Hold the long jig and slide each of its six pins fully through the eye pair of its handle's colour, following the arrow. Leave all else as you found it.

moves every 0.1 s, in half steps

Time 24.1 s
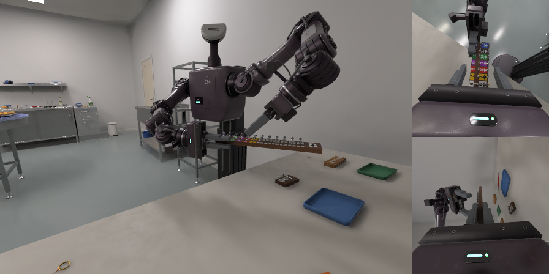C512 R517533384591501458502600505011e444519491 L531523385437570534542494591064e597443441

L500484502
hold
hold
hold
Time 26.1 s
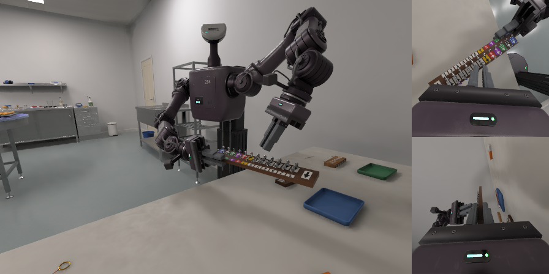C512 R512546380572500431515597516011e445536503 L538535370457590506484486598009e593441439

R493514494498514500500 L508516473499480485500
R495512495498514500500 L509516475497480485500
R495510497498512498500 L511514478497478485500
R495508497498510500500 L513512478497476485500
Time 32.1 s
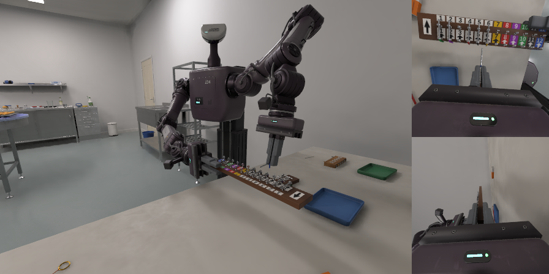C512 R508550376558500418504600502011e447541506 L542547375483598487442501582002e590439439

L439500592e525512509
L439500590e516510503
L441500588
L448502573
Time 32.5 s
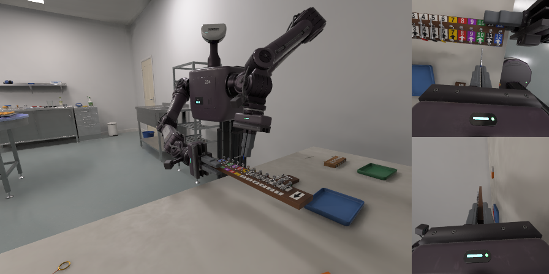C512 R509550376558500418504600502011e447541506 L529547394483598487442501582002e594440441

L460504547
L473504523
hold
L499498504
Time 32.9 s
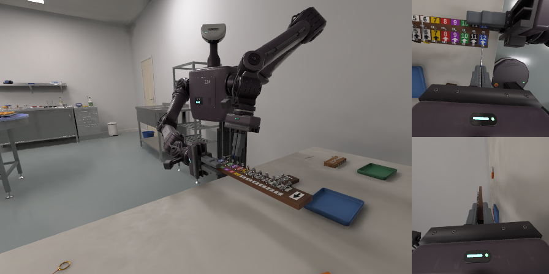C512 R508550376558500418504600502011e447540506 L524548398483598488442500582002e593441439

hold
hold
hold
L498500502
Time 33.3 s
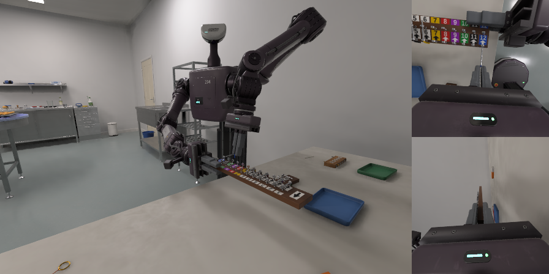C512 R508550376558500418504600502011e447540506 L524548398483598488443500582002e593441439

L496500499498500502500
L496498499
L496496499
L494498499
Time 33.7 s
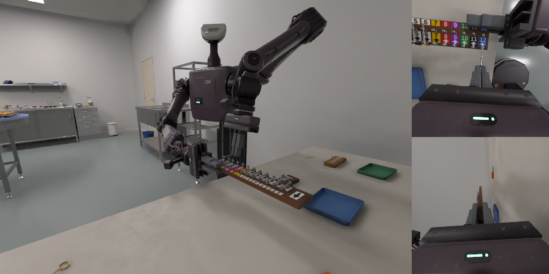C512 R509550376558500418504600502011e447540506 L523548397482597487443501582002e593441438

hold
L498498502
hold
hold
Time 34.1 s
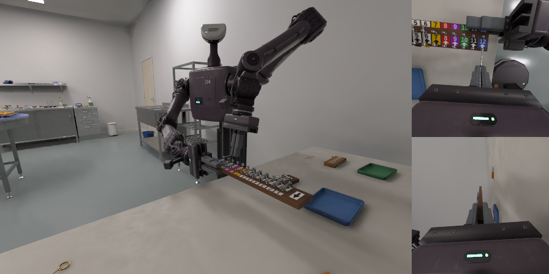C512 R508550376558500418504600502011e447540506 L523548397482597487442501582002e592441438

L493498496
L484500491
L480500490
L480500490500498500500
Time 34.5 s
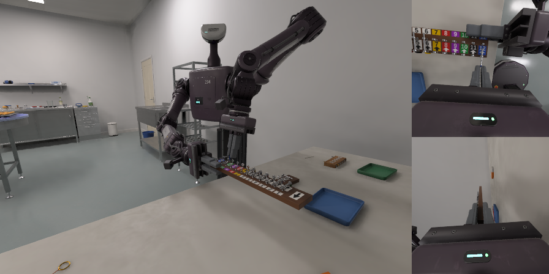C512 R508550376558500418504600502011e447540506 L520548395482598487442501582002e590442434

L487498495
L494498499
L496496499
L494496499
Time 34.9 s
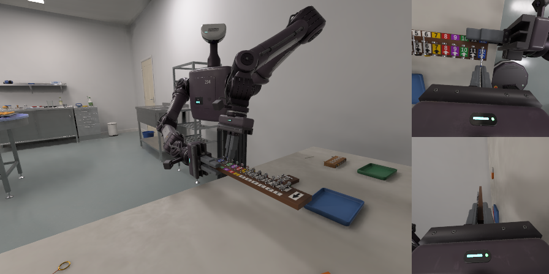C512 R508550376558500418504600502011e447540506 L518548393483598487442500581002e588442432

L494498499
R505496505
hold
hold
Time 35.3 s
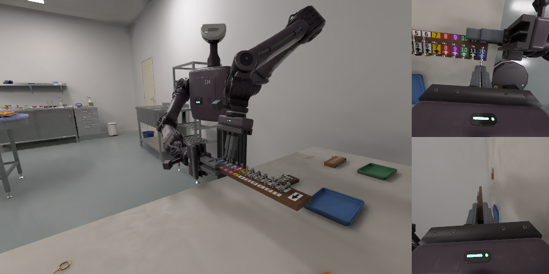C512 R508550375557500418504600503011e447540506 L517548393483598487442500581002e588442432

L501496504
L505496507
L509496508
L509498508
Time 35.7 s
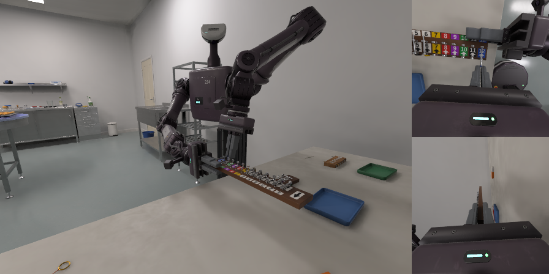C512 R509550376558500419504600502011e447540506 L519548394482597487442500581002e589442433

L507498507
hold
hold
hold
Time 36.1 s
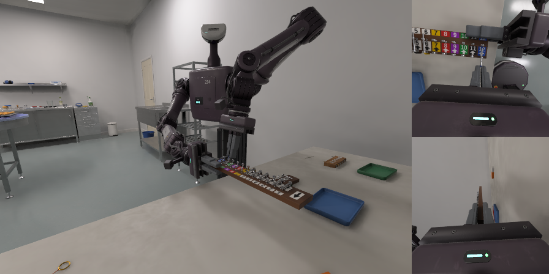C512 R509550376558500418504600502011e447540506 L519548394482598487442500581002e590442434

L498498500
L496498499
L494498499
L496498499
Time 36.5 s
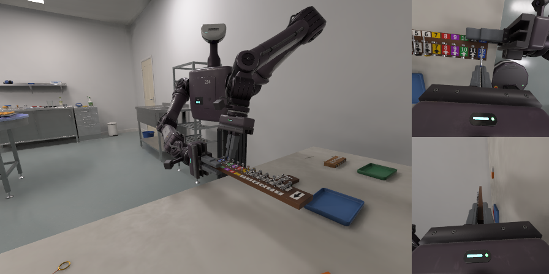C512 R509550376558500418504600502011e447540506 L518548394482598487442500581002e589442433

L496498499
L494498499500500500500
hold
hold
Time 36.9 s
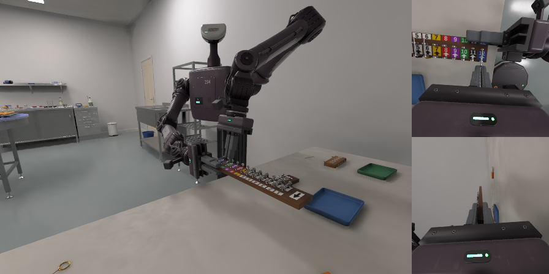C512 R508550376558500418504600502011e447540506 L517548393482598487442500581002e588442432

hold
hold
L498498502
L492498498
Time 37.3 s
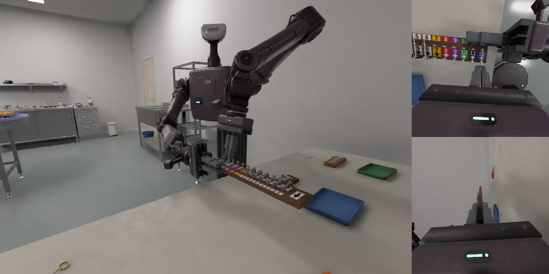C512 R509550376558500418504600502011e447540506 L517548393482598487442500581002e588443432

L491498496
L493498496
L496498499
hold
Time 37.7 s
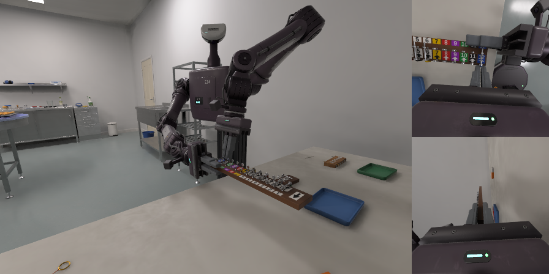C512 R508550376558500418504600502011e447540506 L516548392483598487442500581002e587443431

hold
L499498504500500500510
L500498502500500500507
hold
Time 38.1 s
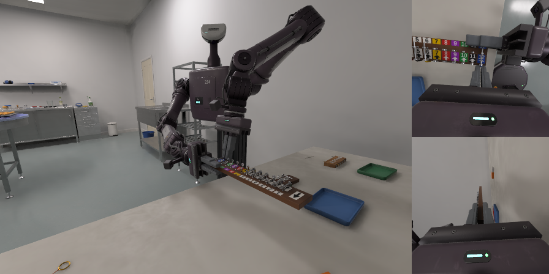C512 R508550376558500418504600502011e447540506 L516548392483598487442500581004e587443431

hold
L501496504
L506486509
L514476509
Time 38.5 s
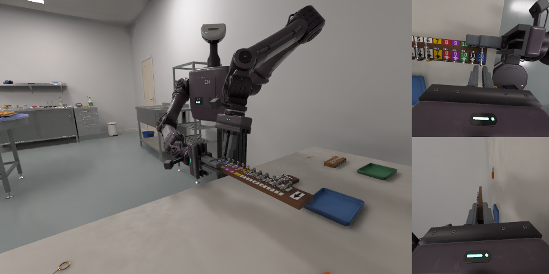C512 R509550376558500419504600502011e447540506 L516546392482598487442500581009e587442432

L528476491500502500500
L541482470
L552490443
L558496424e495498497
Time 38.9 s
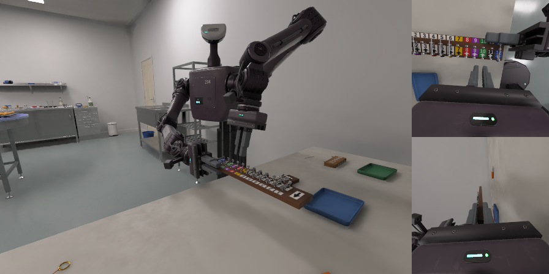C512 R509550376558500418504600502011e447540506 L526543383482598488443500582009e591442436

L558498416
L555500419
L541508439
L525516458
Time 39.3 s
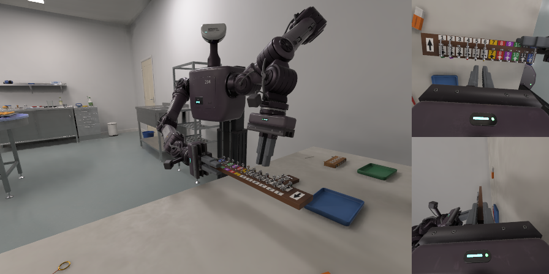C512 R509550376558500418504600502011e447540506 L536545367482598488443500582009e589443433

L507514477
L494510491
L488506498
L490506500
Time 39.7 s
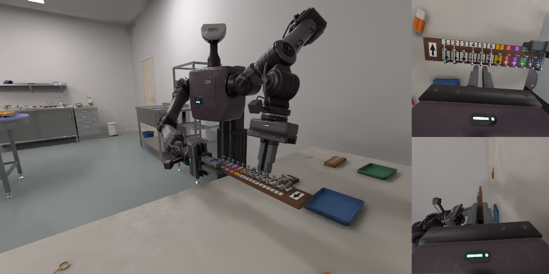C512 R508550376558500418504600502011e447540506 L536548363482598488443500582009e588445429

hold
hold
L502498502
hold
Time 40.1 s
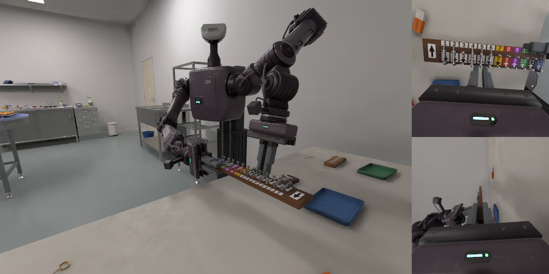C512 R509550376558500418504600502011e447540506 L536548363482598488442500582009e587445429

L500498502500500500491
hold
hold
hold
